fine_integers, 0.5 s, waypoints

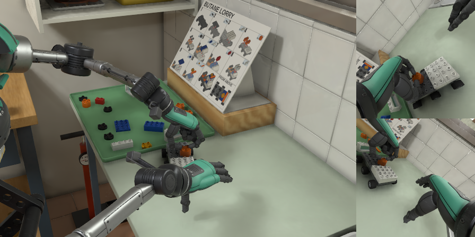R 567 -95 65, 26 29 -92, 77 52 38, 96, tips 15 -12 123, 21 106 124, 4 106 125, -13 107 122, -28 104 102. L 561 99 54, 1 -1 -100, -100 4 -2, 8, tips 17 -30 107, 18 -62 108, 6 -44 66, -10 -42 59, -22 -41 53. Base. Camera 391 -802 674, 14 86 -49, 99 -16 1
56723,-9527,6460,13789,26450,5813,9600,1496,-1205,12306,2111,10567,12423,397,10635,12531,-1253,10672,12162,-2814,10438,10222,56140,9936,5373,-21799,22584,-294,798,1734,-3040,10666,1779,-6242,10802,616,-4435,6577,-968,-4211,5858,-2187,-4097,5308,0,0,0

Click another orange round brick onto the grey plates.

56708,-9524,6455,13788,26450,5813,9600,1492,-1201,12307,2112,10562,12425,393,10631,12533,-1256,10666,12163,-2816,10434,10224,54524,12073,7684,-20655,23658,-287,1812,1632,-2369,10656,1678,-6954,10789,618,-4334,7101,-964,-4255,5965,-2120,-3900,5512,-4,0,0
